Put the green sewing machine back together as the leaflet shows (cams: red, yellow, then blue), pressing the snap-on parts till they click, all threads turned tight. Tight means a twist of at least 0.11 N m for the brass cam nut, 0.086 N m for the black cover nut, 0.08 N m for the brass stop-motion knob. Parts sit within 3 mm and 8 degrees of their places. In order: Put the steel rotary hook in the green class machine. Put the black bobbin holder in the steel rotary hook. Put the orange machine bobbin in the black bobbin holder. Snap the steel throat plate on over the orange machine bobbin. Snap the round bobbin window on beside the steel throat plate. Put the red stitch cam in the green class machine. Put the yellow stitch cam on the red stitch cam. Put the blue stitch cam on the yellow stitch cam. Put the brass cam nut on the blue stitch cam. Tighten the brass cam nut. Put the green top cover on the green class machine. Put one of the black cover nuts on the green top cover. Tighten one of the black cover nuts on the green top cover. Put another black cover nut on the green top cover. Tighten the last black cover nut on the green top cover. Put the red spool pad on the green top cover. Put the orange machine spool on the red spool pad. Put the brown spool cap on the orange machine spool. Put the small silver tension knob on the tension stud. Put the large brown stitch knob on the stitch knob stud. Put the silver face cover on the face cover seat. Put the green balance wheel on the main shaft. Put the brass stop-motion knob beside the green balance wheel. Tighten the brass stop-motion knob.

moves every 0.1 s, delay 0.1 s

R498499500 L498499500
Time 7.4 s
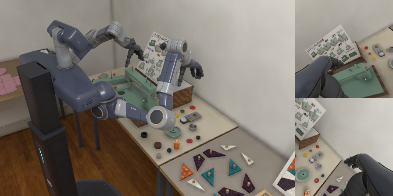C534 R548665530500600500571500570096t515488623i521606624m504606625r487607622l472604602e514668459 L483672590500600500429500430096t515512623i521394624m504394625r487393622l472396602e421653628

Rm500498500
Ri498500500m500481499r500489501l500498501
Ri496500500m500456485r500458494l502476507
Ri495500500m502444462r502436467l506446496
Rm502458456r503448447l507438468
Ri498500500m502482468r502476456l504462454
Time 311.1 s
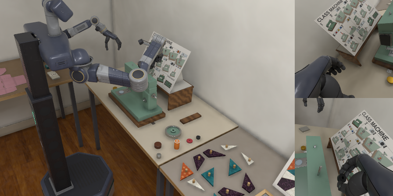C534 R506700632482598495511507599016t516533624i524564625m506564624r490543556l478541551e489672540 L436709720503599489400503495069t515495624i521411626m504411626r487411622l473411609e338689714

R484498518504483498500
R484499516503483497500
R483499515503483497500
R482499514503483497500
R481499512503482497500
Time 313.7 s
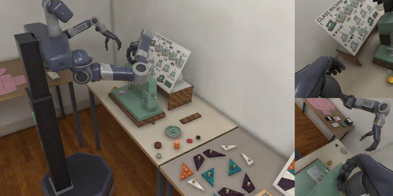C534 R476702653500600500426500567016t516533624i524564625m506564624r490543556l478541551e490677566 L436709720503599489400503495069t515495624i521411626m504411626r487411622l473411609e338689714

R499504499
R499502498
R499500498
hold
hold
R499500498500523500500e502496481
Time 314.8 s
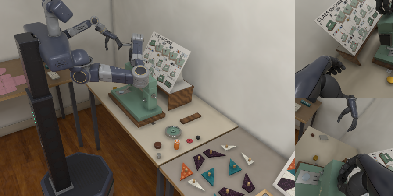C534 R476705652500600500495500600016t515533623i524564625m506564625r490543556l478541551e491669551 L436709720503599489400503495069t515495624i521411626m504411626r487411622l473411609e338689714

R501499499501540500500t501511497i499495499m500495499e500512516
R501499498501523500500t500503500i500499500m500499500
Rt500499500i500501500m500501500e500503505
Rt500498500i500502500m500502500
Rt499497500i500503500m500504500
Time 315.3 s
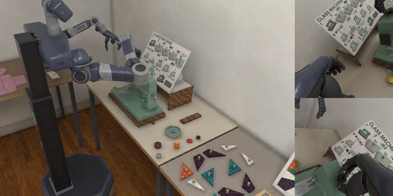C534 R476704652500600501540499591019t515531624i524565625m506565625r490543556l478541551e491673555 L436709721503599489400503495069t515495624i521411626m504411626r487411622l473411609e338689714

Rt499494500i500504500m500505500r500500501l500500501
Rt500494500i500505500m500503500r500498504l500499503
R499499499t500495500i500503500m500502500r500499503
Ri500501500r500498506l501498506
Rl500500503
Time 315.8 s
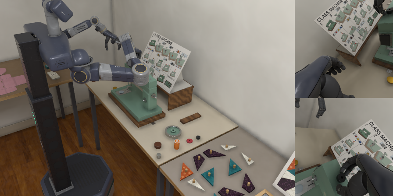C534 R476704652500600500540500592031t515525624i524571625m506570625r490541559l478541553e491673555 L436709720503599489400503495069t515495624i521411626m504411626r487411622l473411609e338689714

R499499502t500499500r500500504l500500503
R496499512500498500500r500500502l500500502
R495499521500497500500r500500502
R499499521500496500500r500500502
R505499516500496500500r500500502l500500501
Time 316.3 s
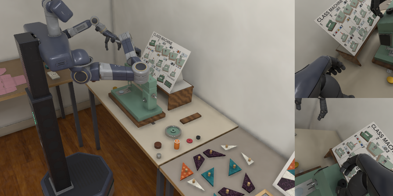C534 R475704657500600500538500593037t515518625i524571625m506571625r490541564l478540558e491672561 L436709720503599489400503495069t515495624i521411626m504411626r487411622l473411609e338689714

R512500510500496499500t498507499
R516500502500496499500t496507499
R516500493500497500500
R511500485501497500500t493501500
R503500481501496500500t494497501
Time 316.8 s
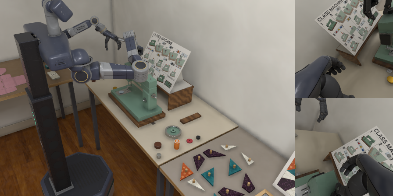C534 R480704663500600499531501595027t517528623i524571625m506571625r490541566l478540559e491673563 L436709721503599489400503495069t515495624i521411626m504411626r487411622l473411609e338689714

R494500482500495500500t496494501
R487500487500496500500t500491502e500501492
R483500493500496500500t503491502e500499497
R483500502500496500500t506493501e500499505
R486500509500496500500t508498501
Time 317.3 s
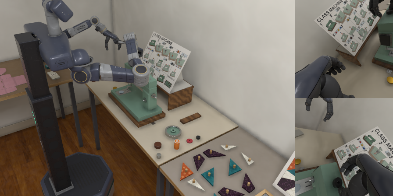C534 R478704656500600500524500597034t508521624i524571625m506571625r490541566l478540559e491675557 L436709720503599489400503495069t515495624i521411626m504411626r487411622l473411609e338689714

R494500515500496500500t507503500
R502500516500496500500t505506500
R509500512500496500500t502509499
R514499505500496500500t498510499
R515499496501496500500t494508499
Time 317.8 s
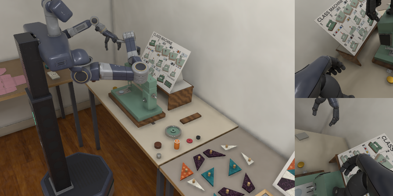C534 R475704663500600499516501599038t522518625i524571625m506571625r490541566l478540559e490675564 L436709721503599489400503495069t515495624i521411626m504411626r487411622l473411609e338689714

R514499488501496500500t491504499
R507500482500496500500t491499500
R498501480500496500500t493494501
R490501484500496500500t497490502e500502489
R484500490500496500500t501489502e500498496
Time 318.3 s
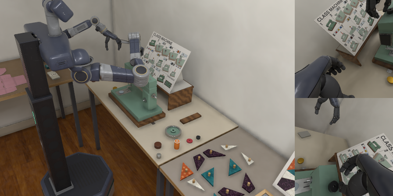C534 R480704657500600500508500600025t509531623i524571625m506571625r490541566l478540559e491677557 L436709721503599489400503495069t515495624i521411626m504411626r487411622l473411609e338689714

R482500499500496500500t505491502
R484500507500496500500t508496501
R490499514500496500500t508501500
R498499516500496500500t507506500
R507499514500496500500t503509499
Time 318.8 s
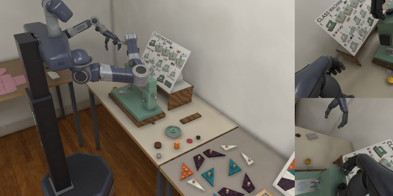C534 R473704659500600499501501600043t515513625i524571625m506571625r490541566l478540559e491677561 L436709720503599489400503495069t515495624i521411626m504411626r487411622l473411609e338689714

R513500508501496500500t499511499
R515500499501497500500t494509499
R516500490500497500500
R510500483500496500500t492499500
R502500481500496500500t493494501
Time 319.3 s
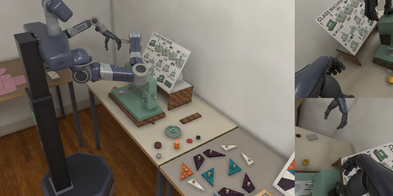C534 R478704662500600500494500600025t519531623i524571625m506571625r490541566l478540559e490678563 L436709721503599489400503495069t515495624i521411626m504411626r487411622l473411609e338689714

R493500482500496500500t496489502e500503488
R486501486500495500500t500487502e500501493
R482501494500496500500t505489502
R482500504500496500500t508494501
R487499512500496500500t508499501
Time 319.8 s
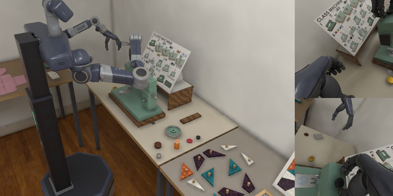C534 R475705656501600500487500599037t509519624i524571625m506571625r490541566l478540559e490679558 L436709720503599489400503495069t515495624i521411626m504411626r487411622l473411609e338689714

R495500516500496501500t506504500
R503500515500496500500t503509500
R510500510500496500500t498512499
R515500502501496500500t494510499
R517500494501496500500t491507499
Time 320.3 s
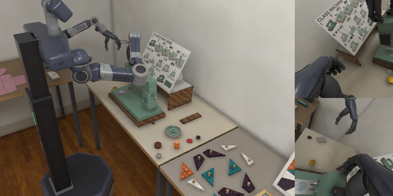C534 R473705663500600499478501598032t525523624i524571625m506571625r490541566l478540559e490679566 L436709721503599489400503495069t515495624i521411626m504411626r487411622l473411609e338689714

R513500485500496500500t490500500
R506500480500496499500t493495501e501502487
R496500480500496499500t495490502e501501486
R488500484500496500500t500488503e500503492
R483500492499496501500t504486503e500501499
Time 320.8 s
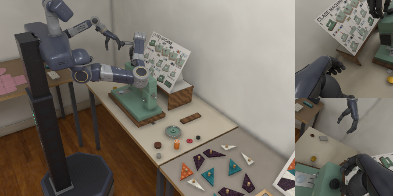C534 R477704657501600501471500596023t506533622i524571625m506571625r490541566l478540559e490680560 L436709721503599489400503495069t515495624i521411626m504411626r487411622l473411609e338689714

R482501498499496501500t509484503
R483503505499496501500t513486503
R489505510499496501500t518491503
R498505512500496501500t522498503
R503505511500496501500t525505502
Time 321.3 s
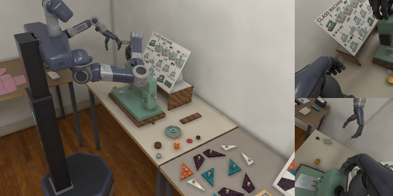C534 R472703660502600500464501593046t502510623i524571625m506571625r490541566l478540559e490679566 L436709720503599489400503495069t515495624i521411626m504411626r487411622l473411609e338689714

R508505505500497502500t523512501
R510506497501497502500t519518500
R508506490501496502500t514521499
R503507485501496501500t509521498
R497507483501497501500t506517497
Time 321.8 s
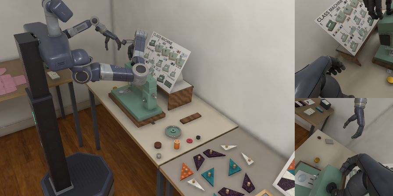C534 R477703660501600499457501590038t522518625i524571625m506571625r490541566l478540559e490679566 L436709720503599489400503495069t515495624i521411626m504411626r487411622l473411609e338689714

R490507485501497502500t505513497e500509487
R483507491501496502500t506508498e500505492
R479506498500496501500t507505499e499505501
R481507506500496501500t508505500e498507509
R484507513500496502500t510507500e498504513
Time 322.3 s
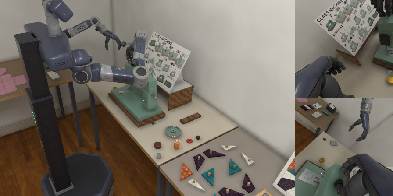C534 R473703656502600500451501587034t513522624i524571625m506571625r490541566l478540559e490680564 L436709720503599489400503495069t515495624i521411626m504411626r487411622l473411609e338689714

R491507515500496502500e498502514
R498508514501496502500t512518498e497506514
R505507509501496502500t509525497e498506507
R509507504502496502500t505529496e499506501
R509507496502496501500t501531495e500508494
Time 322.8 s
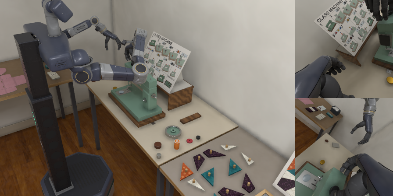C534 R473703660501600498445502583047t524508625i524571625m506571625r490541566l478540559e489678570 L436709720503599489400503495069t515495624i521411626m504411626r487411622l473411609e338689714

R507507490502496501500t496531495
R501507488502496501500t494527494
R495507489502496501500t492522495
R494507494t493517496
R496506499t494514497
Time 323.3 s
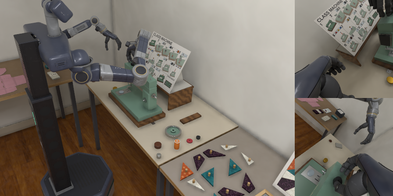C534 R476703655501600499439501579026t522529623i524571625m506571625r490541566l478540559e490680566 L436709720503599489400503495069t515495624i521411626m504411626r487411622l473411609e338689714

Rt494511497
Rt494509498
R495506502t494507498
R490506502501498501500t494506499
R485507503501496501500t494505499
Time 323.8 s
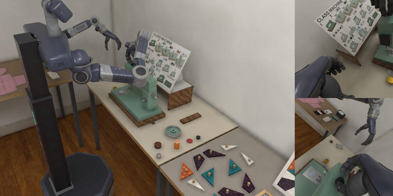C534 R475703654501600499439501579026t517530623i524571625m506571625r490541566l478540559e490680565 L436709720503599489400503495069t515495624i521411626m504411626r487411622l473411609e338689714

R483507508501495501500t497506499
R485507513500496501500t500509498
R491507516500496501500t503514498
R498507517501495501500t504520497
R505507513502495502500t502526497
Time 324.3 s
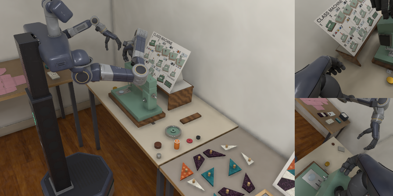C534 R470703657502600499434502575045t512511625i524571625m506571625r490541566l478540559e489680570 L436709720503599489400503495069t515495624i521411626m504411626r487411622l473411609e338689714

R511507508502495502500t499531495
R515507501502495502500t496532495e500501500
R515508494502495502500t495531494
R508508485502495501500t493526494
R500507480501496501500
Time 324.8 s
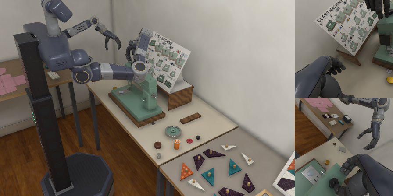C534 R477704658501600499427501569021t514535622i524571625m506571625r490541566l478540559e489679571 L436709720503599489400503495069t515495624i521411626m504411626r487411622l473411609e338689714

R496503485t500504499
R494502493t505500502i500499500m500499500
Rt508493505i500491500m500490500
Rt509492505i500489500m500488500
Rt509493505i500489500
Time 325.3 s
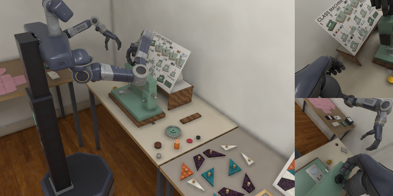C534 R476704654501600501426500567009t506542620i524566625m506565625r490541566l478540559e489681568 L436709721503599489400503495069t515495624i521411626m504411626r487411622l473411609e338689714

Rt510498502i499499499m500500499r500500499
Rt510510498i498496497m500497497r500500497l501500498
Rt511520492i498491495m500492495
Rt512522491i498488496m500490495r500500497l501501497
Rt512520491i498487496r500500497
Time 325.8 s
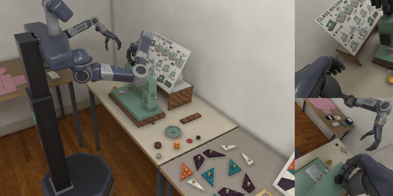C534 R477704654501600501426500567001t506545620i523563624m506558623r490541564l479540558e489681568 L436709721503599489400503495069t515495624i521411626m504411626r487411622l473411609e338689714

R498504496499516501500i498487496m499492496r500500497l500500498
R498505495499538501500t512518492i498487496m499491496r500500497l500500498e502506472
R499504494499549500500r500500497l500500498e503498465
R499504494500550500500t512515494l500501498
R499503495500538501500t512512496r500501497l500501498
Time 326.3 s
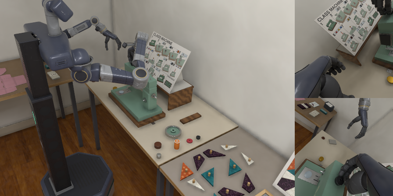C534 R476704654501600500464500593000t505552617i523558624m506560624r490540560l479540554e490681559 L436709721503599489400503495069t515495624i521411626m504411626r487411622l473411609e338689714

R498502495500518501500t512508497i498492497m500489496l500501498
Rt511505499i499494498m500489496l500501498
Rt511501501i499496499m500490497r499501499
Rt510498502i499497499m499491497
Rt509495503i499499499m499493497
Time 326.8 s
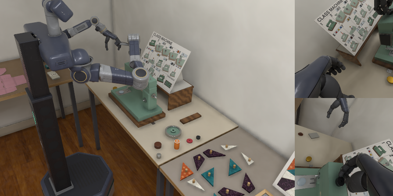C534 R476704654500600501497499600000t506556617i524557624m507562625r490542557l478542551e491679555 L436709721503599489400503495069t515495624i521411626m504411626r487411622l473411609e338689714

R499503495499501500500t507484506i500505501m499500499r500499502l500499501
Rt506472507i500512501m500507499r500499507l501499504
Rt505467508i501513502m500509500r500499505l501498505
Rt506462508i500510501
Rt509460508r500500502
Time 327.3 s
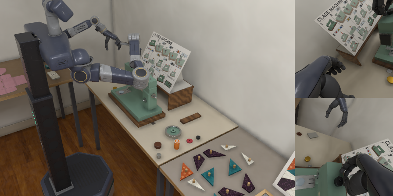C534 R477704655501600501498499600006t507549617i524569625m506569625r490541562l479540555e491678555 L436709721503599489400503495069t515495624i521411626m504411626r487411622l473411609e338689714

Rt512458507l500500502
R497506494t515469503m500501500r500500502
Rt503499500r500500502l500500502
Rt498512500r500500502
Rt495516500
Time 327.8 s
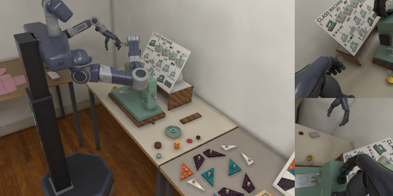C534 R476705653500600500498500600045t518512625i523572626m506572625r490541565l478540558e490679555 L436709720503599489400503495069t515495624i521411626m504411626r487411622l473411609e338689714

Rr500500501l500499501
hold
hold
hold
Rl501500500
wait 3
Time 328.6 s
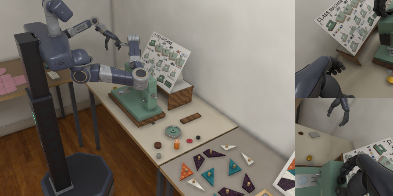C534 R476705653500600500498500600036t515521625i523572626m506572625r490541566l479539559e490679555 L436709721503599489400503495069t515495624i521411626m504411626r487411622l473411609e338689714

hold
R499500498
hold
R500500498
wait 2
Rt500503500i500497500m500497500
Rt500508498i500495499m500496499
R499500498t500503500i500497500m500497500
Rt501509498i500495499m500496499r500500499l500500499
R499499498500497500500t500498500i500501500m500501500r500499500l500500501
